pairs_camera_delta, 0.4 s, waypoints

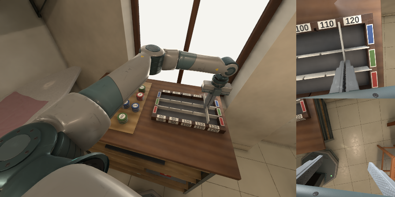R 517 166 251, 0 72 69, 82 39 -41, 128. L 350 46 691, 1 72 69, 97 16 -18, 3. Base. Head 35 43. Camera 578, 0 -72 -69

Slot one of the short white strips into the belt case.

R: position x=+0 y=+0 z=+0 rotation rx=+0.0 ry=+0.1 rz=-0.1 | L: position x=+1 y=+5 z=+6 grip=-3 | base forward=+0 left=+0 turn_left=+0.0
